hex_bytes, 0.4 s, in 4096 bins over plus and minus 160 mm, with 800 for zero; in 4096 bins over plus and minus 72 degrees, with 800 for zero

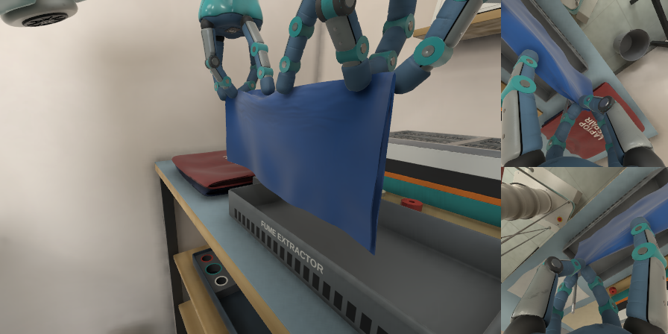R 76 -19 163, -1 100 1, 81 0 58, 0, tips 0 -8 121, 76 0 122, 0 3 118, -22 0 123. L -25 -19 340, 0 100 -2, -81 -1 -59, 0, tips 0 -1 121, 76 0 122, 0 -14 121, -23 0 124. Base. Head 39 15. Camera 175, 0 26 97, 100 0 0

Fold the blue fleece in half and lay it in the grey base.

7FE7F47FC800800800FFF8008008008008008008008008008008008007FE8157F9800800800FFF8008008008008008008008008008008008008387FF802800800
